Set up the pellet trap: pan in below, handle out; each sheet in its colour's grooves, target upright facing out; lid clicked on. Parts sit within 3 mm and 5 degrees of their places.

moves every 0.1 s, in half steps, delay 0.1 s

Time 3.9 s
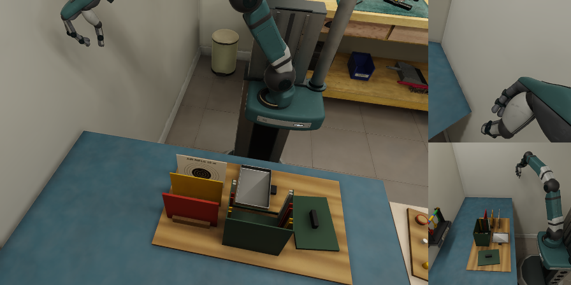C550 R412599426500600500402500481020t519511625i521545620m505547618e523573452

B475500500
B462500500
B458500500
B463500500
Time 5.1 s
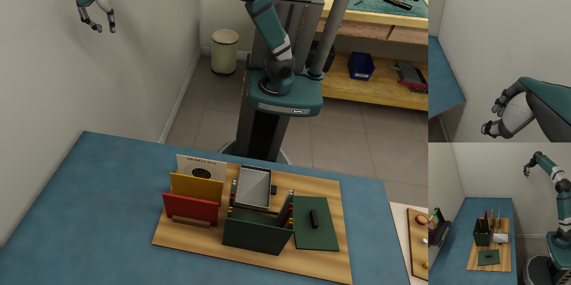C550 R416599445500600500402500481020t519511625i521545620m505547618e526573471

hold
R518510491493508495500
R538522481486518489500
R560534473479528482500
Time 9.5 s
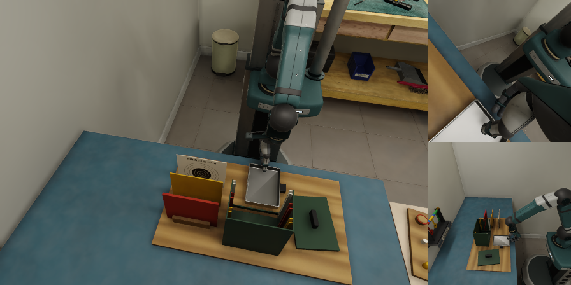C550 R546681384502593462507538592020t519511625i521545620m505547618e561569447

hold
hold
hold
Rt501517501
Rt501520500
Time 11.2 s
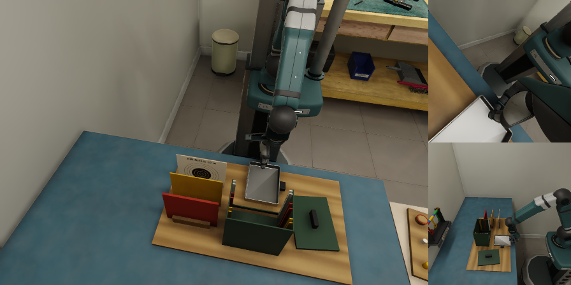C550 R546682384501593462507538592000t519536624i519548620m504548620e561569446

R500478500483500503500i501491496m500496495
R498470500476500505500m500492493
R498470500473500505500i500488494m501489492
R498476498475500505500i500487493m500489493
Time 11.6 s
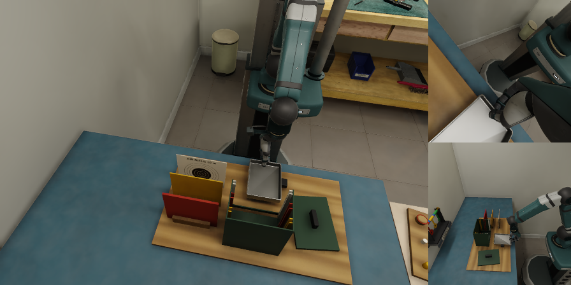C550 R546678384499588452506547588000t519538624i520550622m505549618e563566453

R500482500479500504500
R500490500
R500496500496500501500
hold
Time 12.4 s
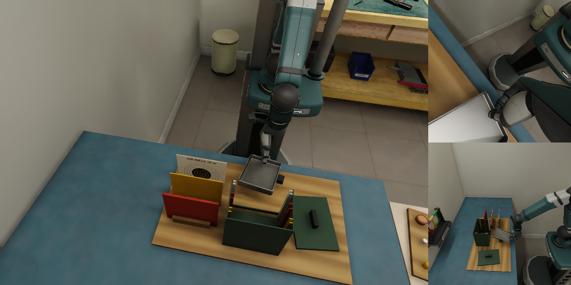C550 R545674383499580440501560580000t520537624i519549621m505546617e564564462

R458500504498450502500
R453500501498444500500
R454502497500442500500
R453502493500440500500
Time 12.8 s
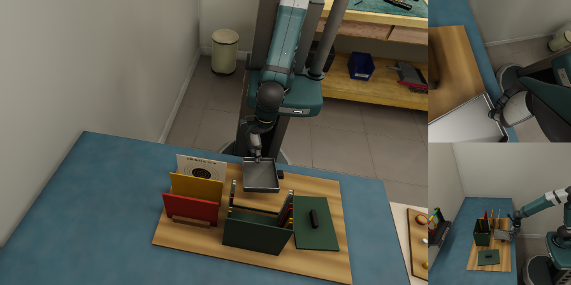C550 R538674384520580443473560575000t520537624i519549621m505546617e562564462

R453500491498440502500
R455500489498440502500
R458500485498440502500
R459502482500440500500
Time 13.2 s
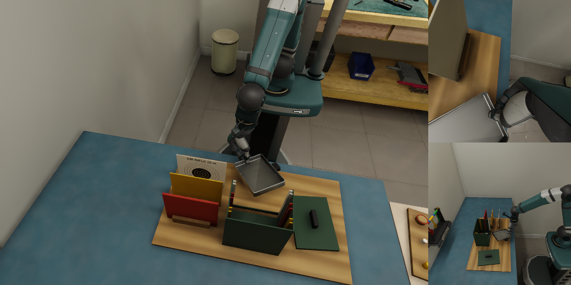C550 R529675382543580458443560556000t520537624i519549621m505546617e557566457

R461502480500442500500
R464500478498440502500
R466500477498440502500
R470500476500444500500
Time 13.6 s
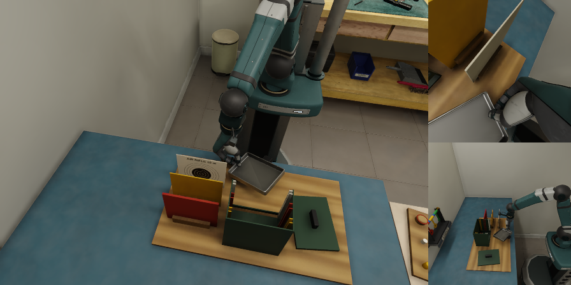C550 R520675379557580481424560525000t520537624i519549621m505546617e551569450

R475502474500448500500
R482500480498458500500
R488498487500470500500
R495498493500484500500
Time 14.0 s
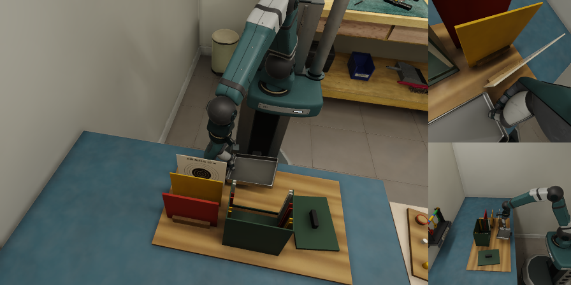C550 R515676375560580504420560495000t520537624i519549621m505546617e546573444

R498500498
hold
hold
R500512502491500504500
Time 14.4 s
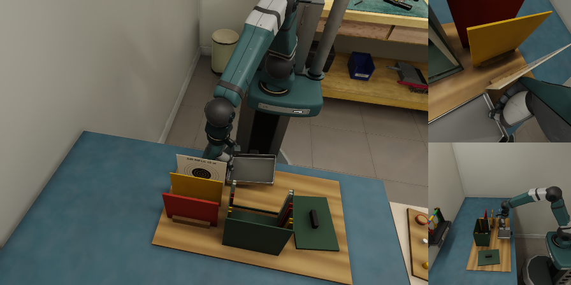C550 R514676374560580508421560489000t520537624i519549621m505546617e546573443

R502524502484500509500
R504524503484500509500
R502520502489500506500
R502512500493500503500
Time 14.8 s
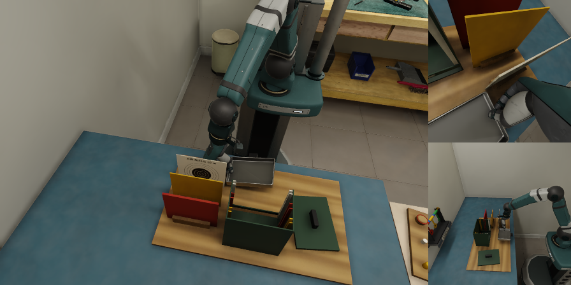C550 R514680374555583501418555484000t520537624i519549621m505546617e547572445

R502502500
hold
hold
hold
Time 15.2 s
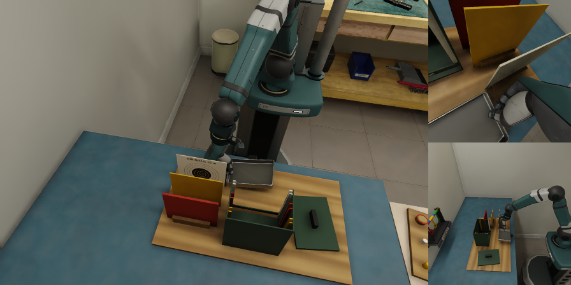C550 R514681374554584499417553482000t520537624i519549621m505546617e547572446

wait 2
R502500498
hold
R502498498
hold
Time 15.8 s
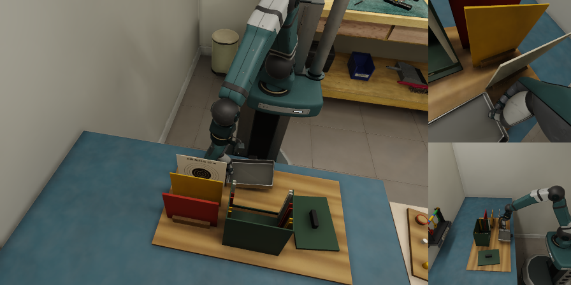C550 R514681374554584499417553482000t520537624i519549621m505546617e547572446

hold
Rt499485501i501492497m499500503
Rt499483501i501489495
Rt499481501i501488494
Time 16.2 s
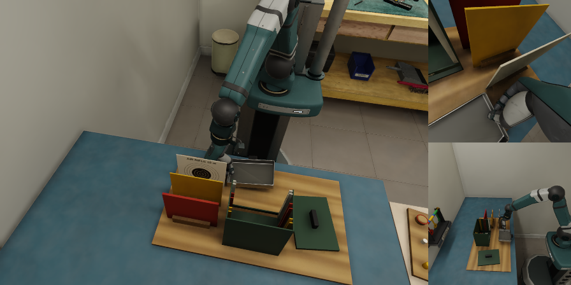C550 R514681374554584499417553482000t520530625i519546620m505545618e547572446

Rt498480499i500491494
R502502500t498489499i500498498m500500499
Rt499497499i500507503
Rt499503500i501510506
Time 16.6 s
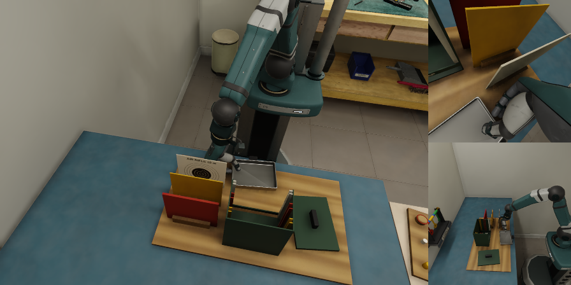C550 R515681374554584499417553483015t518511624i520536614m504546619e547572446

Ri501514507
Ri502509505
Rt499500500i500501501
Ri500497499
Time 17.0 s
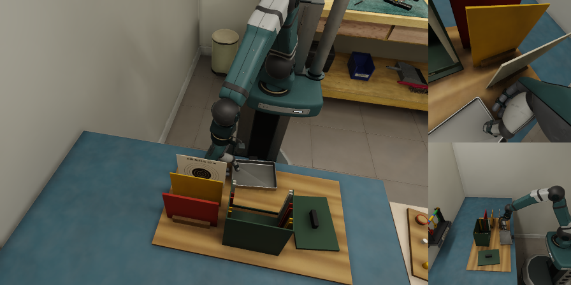C550 R515681374554584499417553483019t517514624i521550622m504546618e547572446

Ri499496498
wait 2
Ri500499500
R498500500
hold
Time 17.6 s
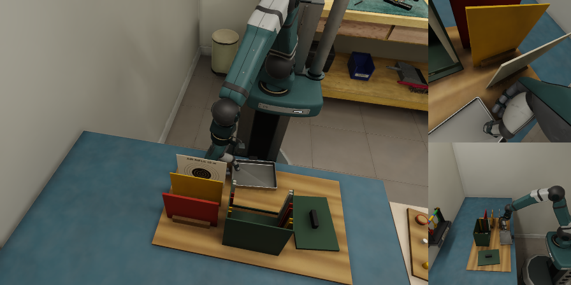C550 R515681374554584499417553483017t517514624i520546620m504546618e547572446

hold
hold
R498480502t499507500i503526505m501528507
R498458502500498502500
R502442502497490504500t499506500m502522505
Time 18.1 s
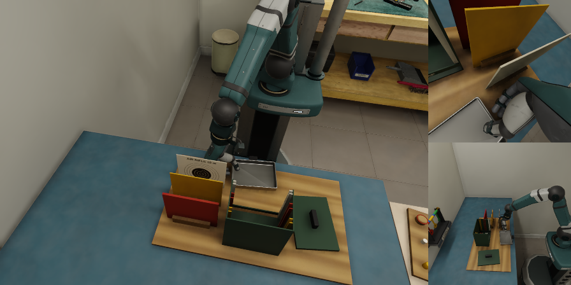C550 R514680374554584499417553483021t516515624i521550622m504552621e548571446

R508436502495480507500i501509501
R519448506489466514500
R531468510486454520500
R535484511485450522500
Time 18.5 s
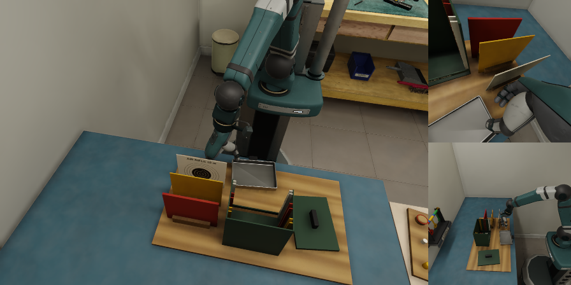C550 R516668375549587502418547467037t516520624i523572625m506573626e553567454

R536490511485450524500
R536496511485452524500
R536500511487452526500
R536504511488452528500
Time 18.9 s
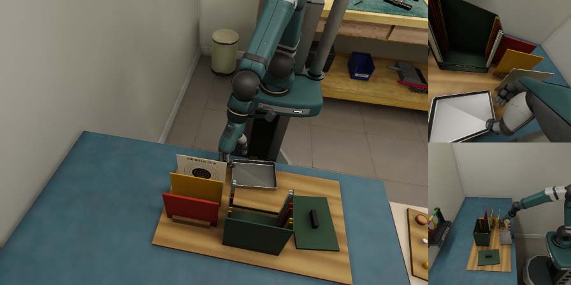C550 R522666378530595507430527434038t515520624i523573625m506573626e560564464

R538508512488452528500
R538510514488454530500
R536512513488454530500
R536512513488456530500
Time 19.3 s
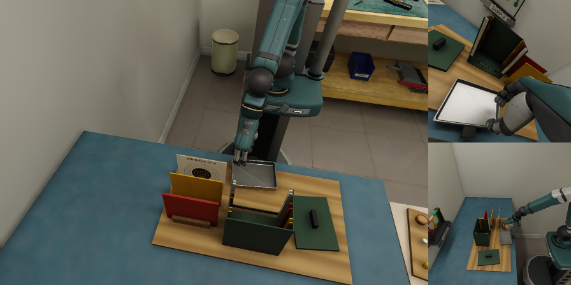C550 R529667381506600505455507411038t515521624i523573625m506573626e565563472

R535512511490460529500
R527510509491470523500
R519508506495480515500
R512504502496490507500
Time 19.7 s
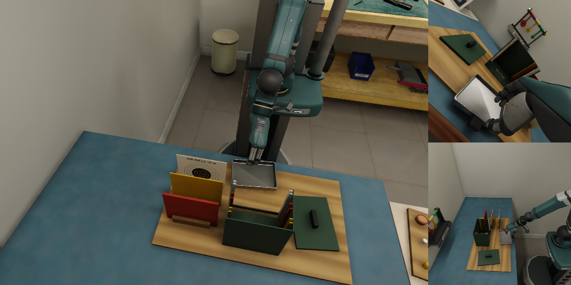C550 R535670383485599496482493402038t515521624i523573625m506573626e567562478

hold
R502500500500500500500
hold
hold
B494500500
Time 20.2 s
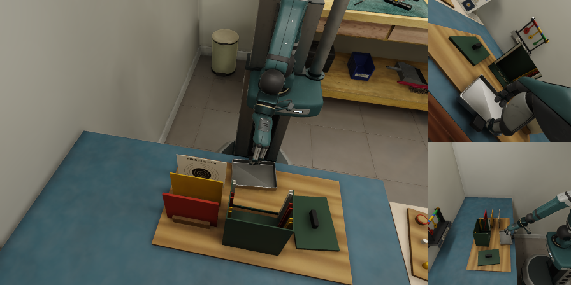C550 R536670384481598494487491401038t515521624i523573625m506573626e567562478

B486500500
B484500500
R500498502 B491500500
hold
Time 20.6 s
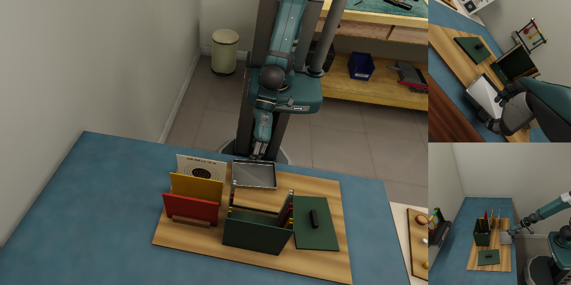C550 R537670389481598493487491401038t515521624i523573625m506573626e568562483

hold
hold
hold
hold
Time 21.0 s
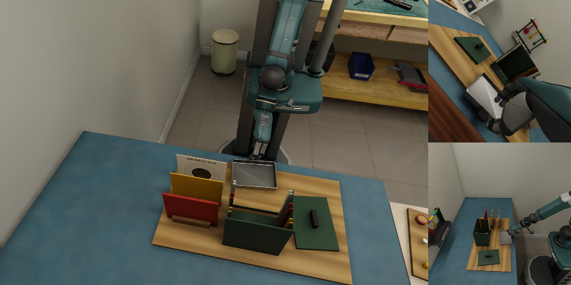C550 R537670388482598494487491401038t515521624i523573625m506573626e568562483

hold
hold
R500512500
R500526500
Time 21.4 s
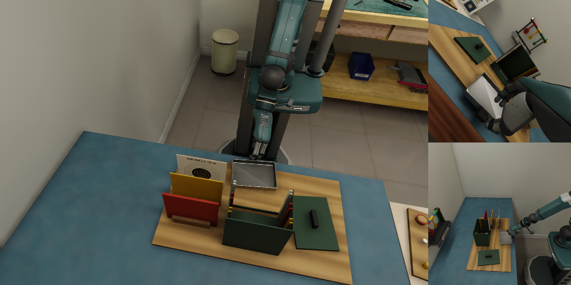C550 R537670388481598494487491401038t515521624i523573625m506573626e568562483

R500536500
R500538500
R500532500
R500522500
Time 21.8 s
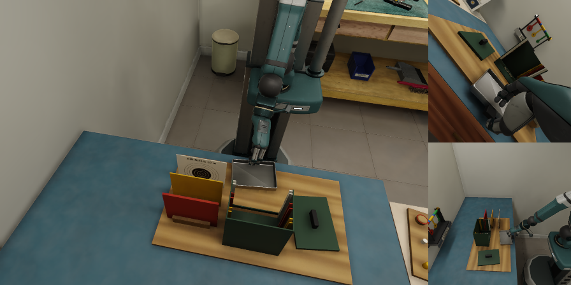C550 R537678388482598494487491401038t515521624i523573625m506573626e566562477

R500512500
hold
hold
hold
Rt501514500i498493501m498492501
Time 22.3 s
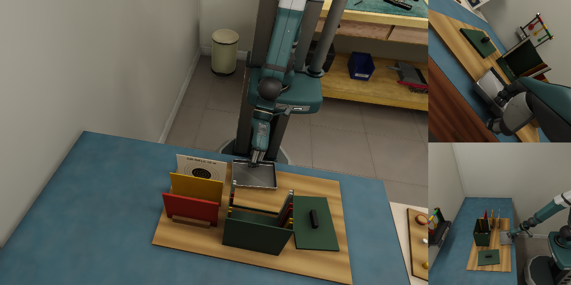C550 R537680388482598494487491401038t515521624i523573625m506573626e565563474

Rt501518499i499489499m498488497
Rt502519498i499488498m498487496
Rt503521495i499486496m500487495
Rt503524492i499487496m500486494
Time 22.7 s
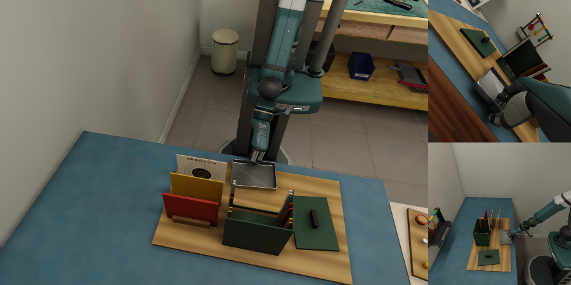C550 R537680388482598494487491401018t516532625i522565625m504565625e565563474

Rt502525492i499486496m500486493
Rt500525492
hold
Rt499526491
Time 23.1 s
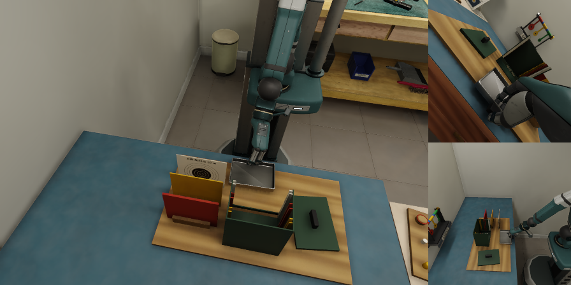C550 R537680388482598494487491401017t517532626i522564625m503563624e565563474

hold
hold
R499490485504498499500
R498484469508496500500
